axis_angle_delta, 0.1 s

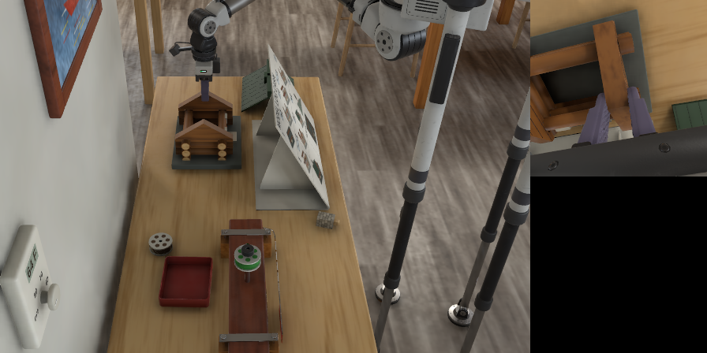R 758 89 126, 0 0 -100, 36 -93 0, 22. Base. Camera 119 1547 1094, 23 -75 -63, -95 -31 3

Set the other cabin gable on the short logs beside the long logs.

position: 0.0 0.0 -0.6; rotation: 0.57 -0.80 -0.17 0.1; gripper: 4.2
base: 0.0 0.0 0.0
